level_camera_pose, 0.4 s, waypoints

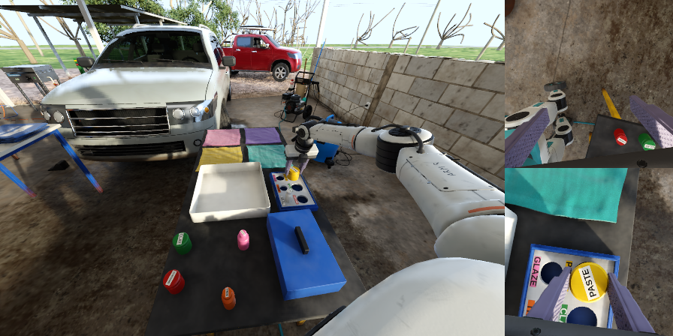R 201 512 646, -2 96 27, 100 0 10, 55. L -401 235 -21, 0 100 0, -48 0 88, 128. Base. Head -29 37. Camera 573, 0 61 80, 100 0 0
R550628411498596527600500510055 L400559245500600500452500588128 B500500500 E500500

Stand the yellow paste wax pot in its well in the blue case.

R550630411498596527600500510049 L400559245500600500453500588128 E500501
